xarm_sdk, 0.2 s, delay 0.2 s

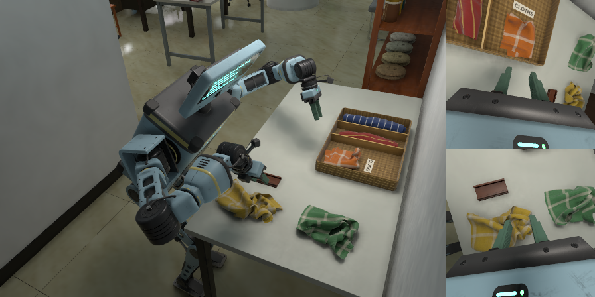R 425 -101 958, 25 49 -83, 97 -12 22, 38. L 502 343 982, 41 -23 -88, 0 -97 26, 37. Base. Camera 809 -987 1825, -41 69 -60, 88 46 -7
right.set_servo_cartesian([424.8, -101.0, 958.3, 165.3, -30.6, 90.4])
right.set_gripper_position(293)
left.set_servo_cartesian([501.8, 343.3, 981.8, 163.9, -23.1, 6.5])
left.set_gripper_position(285)
base.move(0.0, 0.0, 0.0)

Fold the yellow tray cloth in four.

right.set_servo_cartesian([434.3, -143.7, 950.5, 168.5, -34.0, 90.5])
right.set_gripper_position(291)
left.set_servo_cartesian([501.9, 342.8, 981.9, 163.9, -23.1, 6.5])
base.move(0.0, 0.3, 0.0)
